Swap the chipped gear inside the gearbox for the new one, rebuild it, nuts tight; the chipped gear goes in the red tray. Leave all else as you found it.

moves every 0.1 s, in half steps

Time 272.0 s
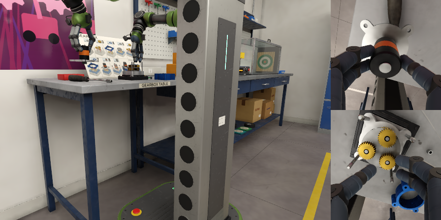C512 R460489551497600499530501595027t500478646i512522647m488522647e537432518 L410482487500600500547500588033t500526645i512477646m488476646e477431429

R481482495500558497500
R479488494500562497500
R479494494501556498500
R484496495501546498500
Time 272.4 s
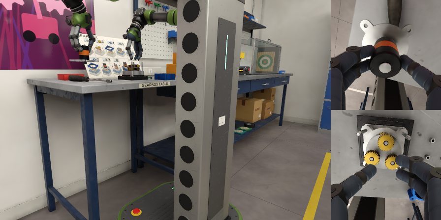C512 R457487551500600500559501581027t500478646i512522647m488522647e539432517 L410482487500600500547500588033t500526645i512477646m488476646e477431429

R490498497
R494498498500514500500
hold
hold
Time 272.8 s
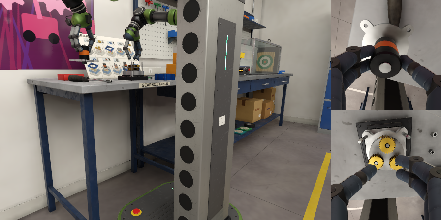C512 R455487550500600500568500573027t500478646i512522647m488522647e540432517 L410482487500600500547500588033t500526645i512477646m488476646e477431429

R503500500
hold
Rt500491500i500508500m500508500
Rt500483500i500517500m500517500
Rt500480500i500520500m500520500
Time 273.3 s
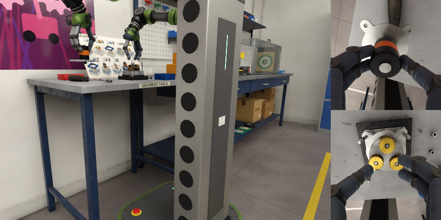C512 R455487550500600500568500573041t500470646i512528647m488528647e540432517 L410482487500600500547500588033t500526645i512477646m488476646e477431429

hold
hold
hold
hold
hold
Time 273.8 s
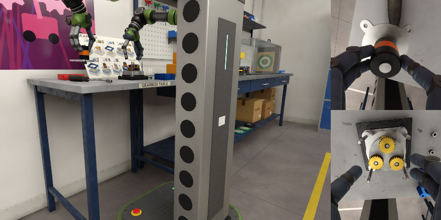C512 R455487550500600500568500573069t500456646i512543647m488543647e540432517 L410482487500600500547500588033t500526645i512477646m488476646e477431429

R503512500
R503532500
R503550500500498500500
R503558500
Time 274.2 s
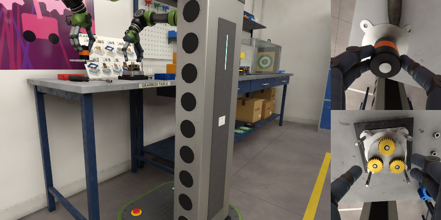C512 R455491551500600500568500573069t500456646i512543647m488543647e540432517 L410482487500600500547500588033t500526645i512477646m488476646e477431429

R503556500
R503548500
R503534500
hold
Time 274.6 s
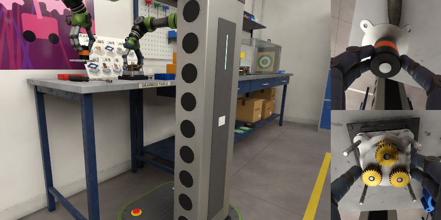C512 R455499551500600500567500574069t500456646i512543647m488543647e539432517 L410482487500600500547500588033t500526645i512477646m488476646e477431429

hold
R501500498
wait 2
Rt500504500i500495500m500495500
hold
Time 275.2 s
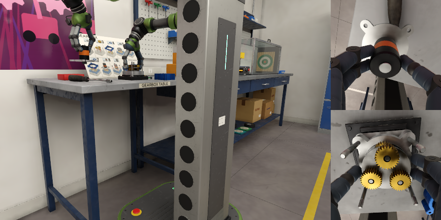C512 R455500551500600500567500574068t500457646i512542647m488542647e539432517 L410482487500600500547500588033t500526645i512477646m488476646e477431429

Rt500504500
Rt500500499i500499500m500495500
Rt500504499i500497499m500497499
Rt500511498i500492499m500493499
Rt500517497i500487498m500488498
Rt500517497i500487498m500487498
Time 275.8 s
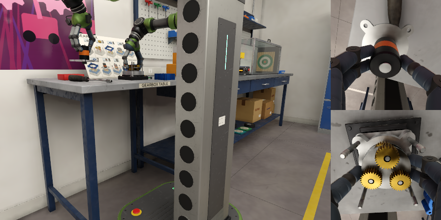C512 R455500551500600500567500574061t500460645i512539647m488538647e539432517 L410482487500600500547500588033t500526645i512477646m488476646e477431429

R501496498t500518497i500485498m500486498
R503486500
R503476500
R503462500
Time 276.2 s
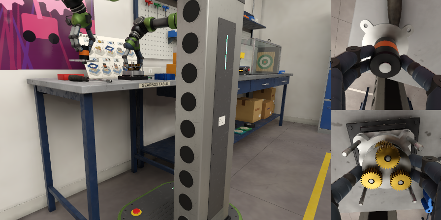C512 R455498551500600500567500574060t500461645i512539647m488538647e539432517 L410482487500600500547500588033t500526645i512477646m488476646e477431429

R501452498
R502436497
R510430490
R535438472
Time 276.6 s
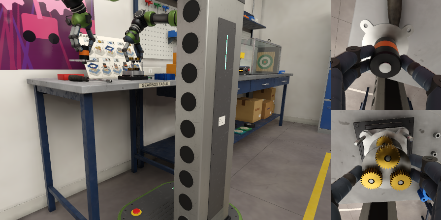C512 R456489550500600500568500574060t500461645i512539647m488538647e540432516 L410482487500600500547500588033t500526645i512477646m488476646e477431429

R561458451
R582478435
R594492426
R596504423
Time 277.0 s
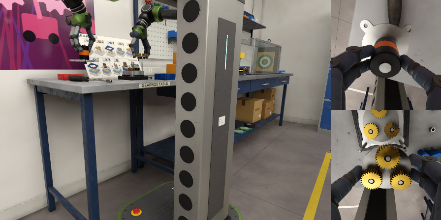C512 R468485540500600500568500574060t500461645i512539647m488538647e552432509 L411482487500600500547500588033t500526645i512477646m488476646e478431429

R590520428
R568548446
R544574466
R524592483
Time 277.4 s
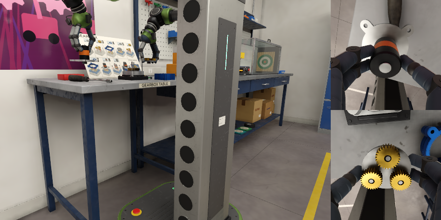C512 R479494532500600500567500574060t500461645i512539647m488538647e565428502 L411482487500600500547500588033t500526645i512477646m488476646e477431429

R511594493
R504584498
R501570498
R501554498
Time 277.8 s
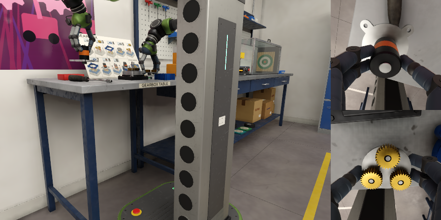C512 R479508531500600500568500574060t500461645i512539647m488538647e564429503 L410482487500600500547500588033t500526645i512477646m488476646e477431429

R502542497
R504532498
R501524498
hold
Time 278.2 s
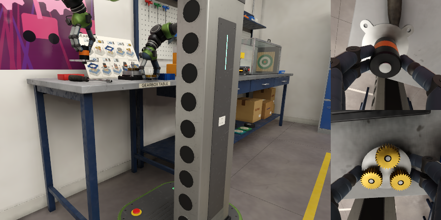C512 R479513531500600500567500574060t500461645i512539647m488538647e562429504 L410482487500600500547500588033t500526645i512477646m488476646e477431429

hold
R501500498
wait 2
R503500500t500512499i500489499m500490499
Rt500503500i500497500m500497500
Rt500499500i500501500m500501500
Rt500498500i500502500m500503500
Rt500497500i500504500m500504500
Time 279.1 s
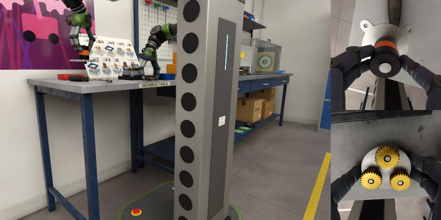C512 R479514531500600500567500574065t500458645i512540647m488540647e562429504 L410482487500600500547500588033t500526645i512477646m488476646e477431429

hold
Rt500498500
hold
R501496498
R501486498
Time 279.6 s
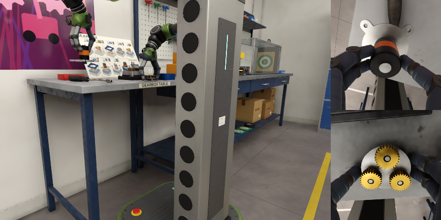C512 R479514531500600500567500574069t500456645i512543647m488542647e562429504 L410482487500600500547500588033t500526645i512477646m488476646e477431429

R501470498
R501446498
R501426498
R503410500 Li500522491
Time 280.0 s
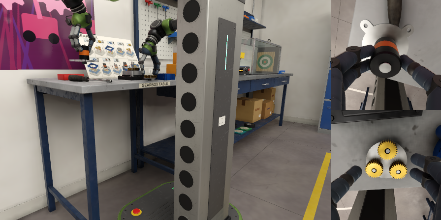C512 R479505531500600500567500574069t500456645i512543647m488542647e564429503 L410482487500600500547500588033t500526645i512477646m488476646e477431429

R503404500
R496402505
R483410512
R454434535
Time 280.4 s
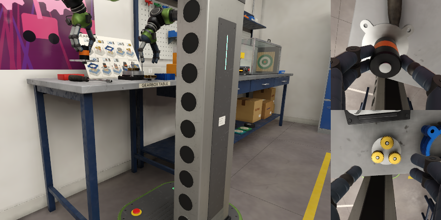C512 R478490532500600500568500574069t500456645i512543647m488542647e565428502 L411482487500600500547500588033t500526645i512477646m488476646e477431429

R424462558500502500500
R402484576
R396494581
R406496574
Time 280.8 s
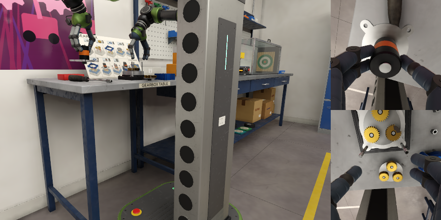C512 R463487544500600500568500573069t500456645i512543647m488542647e550432510 L410482487500600500547500588033t500526645i512477646m488476646e477431429

R426496559
R456496537
hold
R496498505
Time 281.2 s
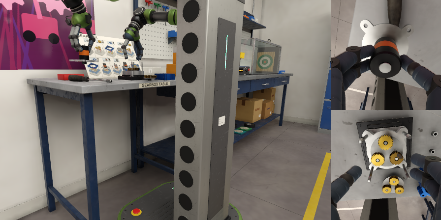C512 R455487550500600500568500573069t500456645i512543647m488542647e540432516 L410482487500600500547500588033t500526645i512477646m488476646e478431429

hold
hold
Rt500501500i500499500m500499500
Rt500510500i500491500m500491500
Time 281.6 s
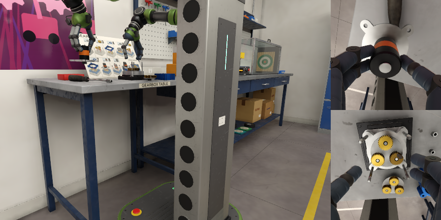C512 R455487550500600500568500573068t500457645i512543647m488542647e540432517 L410482487500600500547500588033t500526645i512477646m488476646e477431429

Rt500513500i500488500m500488500
Rt500512500i500488500m500488500
Rt500512500i500488500m500488500
Rt500504500i500496500m500496500
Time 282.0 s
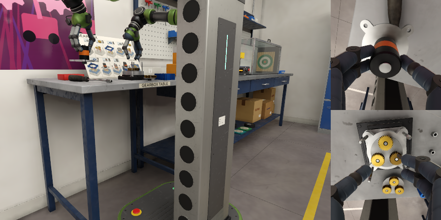C512 R455487550500600500568500573039t500472645i512528647m488528647e540432517 L410482487500600500547500588033t500526645i512477646m488476646e477431429

Rt500508498i500493498m500493498
Rt500503500i500496500m500496500
Rt500504501i500495500m500496500
Rm500497501
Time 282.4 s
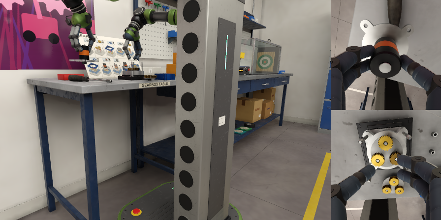C512 R455487550500600500568500573029t500477645i512523646m488523646e540432517 L410482487500600500547500588033t500526645i512477646m488476646e477431429

Rt500510497i500492498m500492498
Rt500501500i500499500m500499500
hold
R506500499500492500500
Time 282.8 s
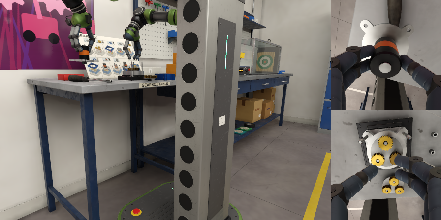C512 R455487550500600500568500573025t500479645i512521646m488521646e540432517 L410482487500600500547500588033t500526645i512477646m488476646e477431429

R510502500500478500500
R516504502500458500500t500499500
R522506504500438500500
R525508507500428500500
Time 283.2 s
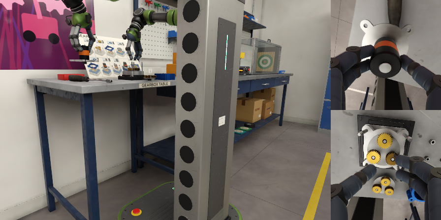C512 R457487551500600500549500587026t500478645i512521646m488521646e538432518 L410482487500600500547500588033t500526645i512477646m488476646e477431429

R526510505500428500500
R522520504500442500500
R514534501500464500500
R508546499
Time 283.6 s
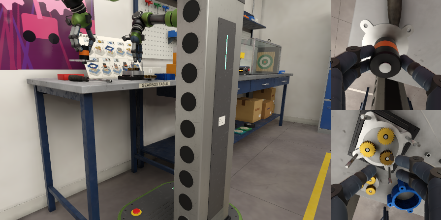C512 R460491552499600500520500598027t500478645i512521646m488521646e535432520 L410482487500600500547500588033t500526645i512477646m488476646e477431429

R506554499
R503550500500498500500
R502542501
R500528500
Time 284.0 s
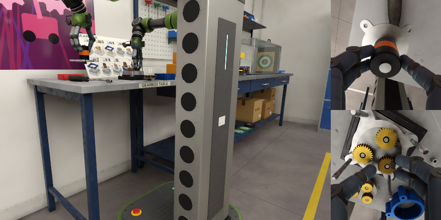C512 R460499552500600500519500598027t500478645i512521646m488521646e534432520 L410482487500600500547500588033t500526645i512477646m488476646e477431429

R500516500
hold
hold
hold
Rt500504500i500496500m500496500
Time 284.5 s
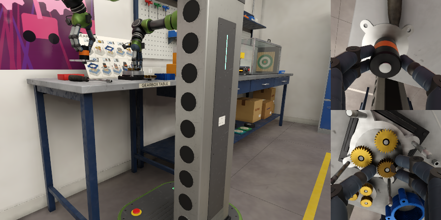C512 R460501552500600500519500598026t500478645i512521646m488521646e534432521 L410482487500600500547500588033t500526645i512477646m488476646e477431429

hold
Rt500504500i500496500m500496500
Rt500505500i500496500m500499500
Rt500499500i500496500m500501500
Rt500501500i500499500m500499500
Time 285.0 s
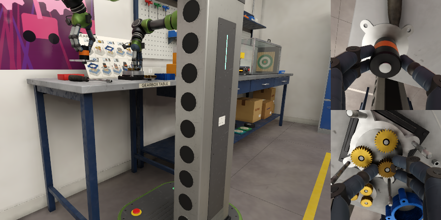C512 R460501552500600500519500598020t500481646i512517647m488519647e534432521 L410482487500600500547500588033t500526645i512477646m488476646e477431429

Rt500507497i500496498m500493498
Rt500512495i500492497m500490497
R504498498
R504488498
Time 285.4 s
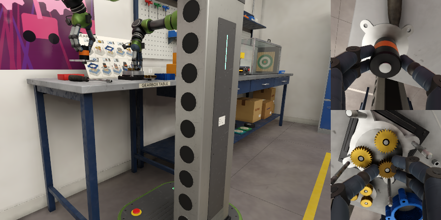C512 R460501552500600500519500598017t500483644i512516646m488518646e534432521 L410482487500600500547500588033t500526645i512477646m488476646e477431429

R503478500t500510497
R503466500i500492497m500491497
R503456500t500509497
R502442497
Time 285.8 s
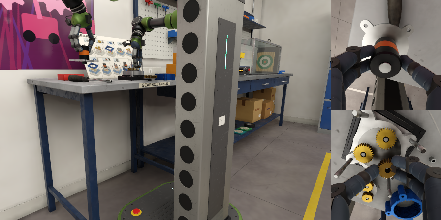C512 R460497552499600500519500598017t500483645i512516646m488518646e535432520 L410482487500600500547500588033t500526645i512477646m488476646e477431429

R500436490500502500500
R498442463500514500500
R493458434500528500500
R491476404500540500500
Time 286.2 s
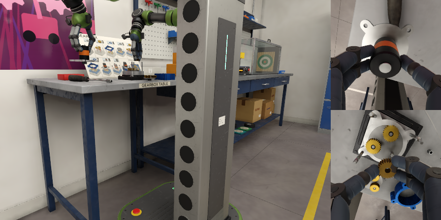C512 R460488548500600500525500597017t500483645i512516646m488518646e537432518 L410482487500600500547500588033t500526645i512477646m488476646e477431429

R488488389500546500500
R490496380500548500500t500510496
R490502380499550502500t500512496i500491497m500489497
R489510382499550502500t500513495i500489496m500488496
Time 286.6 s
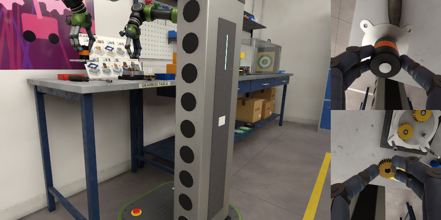C512 R457486529501600501549499587016t500483644i512516646m488518646e547432514 L411482487500600500547500588033t500526645i512477646m488476646e477431429

R490522393499548502500t500514495
R493548418499536502500m500487495
R495574448499524502500
R500590474
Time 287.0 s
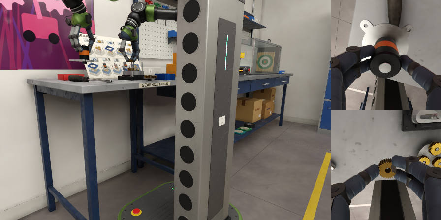C512 R456492515501600501567499574016t500484645i512516646m488518646e552432514 L410482487500600500547500588033t500526645i512477646m488476646e477431429

R501594488
R502584497
R503572500
R503554500
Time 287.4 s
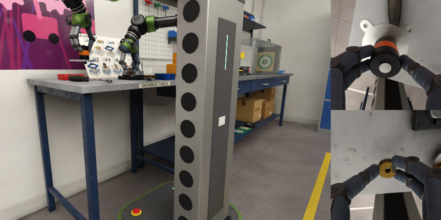C512 R456507513501600500569499573016t500484645i512516646m488518646e551432514 L410482487500600500547500588033t500526645i512477646m488476646e477431429

R503542500
R503532500
R503526500
hold
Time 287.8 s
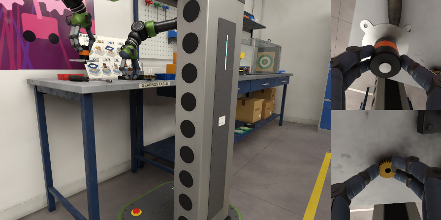C512 R456513513501600500569499573016t500484645i512516646m488518646e549432515 L410482487500600500547500588033t500526645i512477646m488476646e477431429

hold
hold
Rt500512495m500488496 Lt500472488i500521492
Rt500506498i500495498m500494498
Rt500499500i500501500m500501500
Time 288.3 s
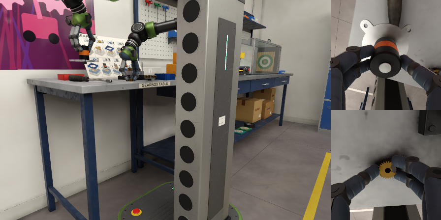C512 R456514514500600501569499573016t500483645i512516646m488518646e549432515 L410482487500600500547500588033t500526645i512477646m488475646e477431429

Rt500499500i500502500m500502500
Rt500498500i500503500m500503500
R503502500t500497500i500504500m500504500
Rt500494500i500506500m500506500
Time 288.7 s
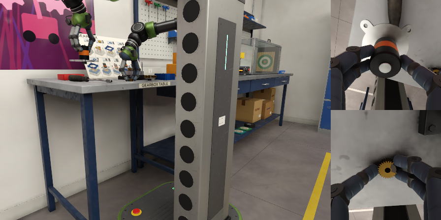C512 R456514514500600500568499573022t500481645i512519646m488520646e549432515 L410482487500600500547500588033t500526645i512477646m488475646e477431429

Rt500493500m500506500
Rt500492501i500505501m500506501
R501500498t500494501
Rt500495501i500503501m500504501
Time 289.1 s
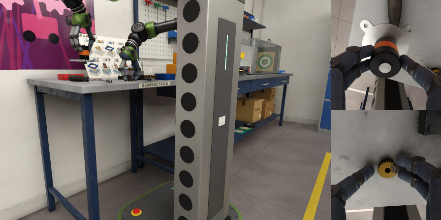C512 R456514514500600500569500573033t500474645i512524646m488525646e549432515 L410482487500600500547500588033t500526645i512477646m488475646e477431429

R501494498
R503482500i500501500m500501500
R503460500t500504499i500497499m500496499
R503436500t500510498i500493498m500492498
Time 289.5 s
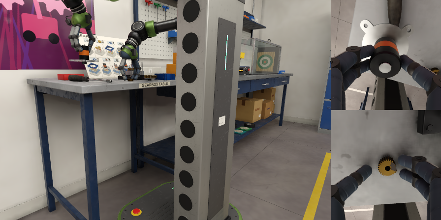C512 R456512514500600500569499573036t500472645i512525647m488526647e550432515 L410482487500600500547500588033t500526645i512477646m488475646e477431429

R501420498t500503500i500499500m500498500
R501408498t500503500i500498500m500497500
R502404501t500497501i500503501m500503501
R504404508
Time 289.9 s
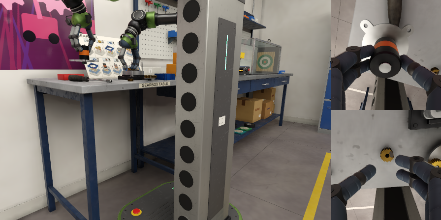C512 R456498514500600501568500573028t500477645i512522646m488522646e553432514 L410482487500600500547500588033t500526645i512477646m488475646e477431429

R507420533
R510446571m500501500
R514472605500500500500i500501500
R515488626
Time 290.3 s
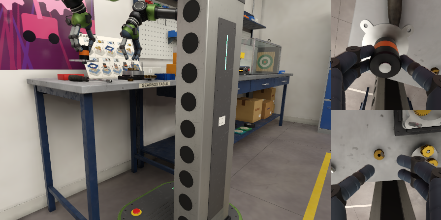C512 R457488523500600500569500573032t500475645i512524647m488524646e552432513 L410482487500600500547500588033t500526645i512477646m488475646e477431429

R518496636
R518498639
R518498639
R518498639
